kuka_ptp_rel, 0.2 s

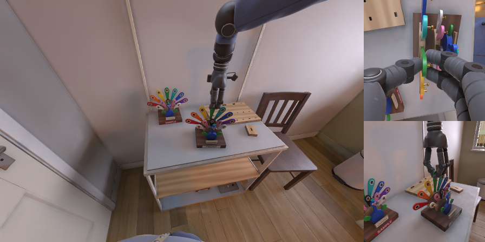R joints 137 21 -128 110 -59 37 -13, 691 -73 982, -5 -1 -100, -99 -12 5, 1, tips 0 -13 176, 15 10 177, -15 10 177. Torso joints 511. Base. Camera 139 9 1335, 74 12 -66, 15 -99 0

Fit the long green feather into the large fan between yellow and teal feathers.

PTP_REL {A1 -0.56, A2 0.04, A3 -0.03, A4 0.21, A5 0.20, A6 -0.68, A7 0.22}
GRIP(0.0)
